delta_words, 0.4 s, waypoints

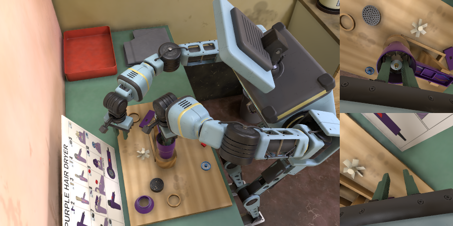R -204 1110 811, 0 100 1, -93 -1 38, 31. L -11 1022 721, 0 100 0, -39 0 92, 24. Base. Camera 1183, 0 76 64, 100 0 0

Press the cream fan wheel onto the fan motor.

R left 1 L right 0 tipaway 0 open 15 B500500500
